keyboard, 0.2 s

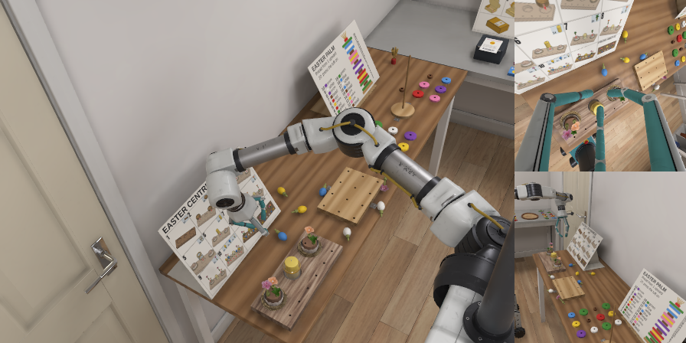R -109 1164 939, 24 91 33, 97 -25 -1, 33, tips 0 -23 200, 20 11 199, -19 11 199. Base. Camera 1388, -7 70 71, 100 10 0

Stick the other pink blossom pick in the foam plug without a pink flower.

> d25 r5 w31 i2 e10 j7
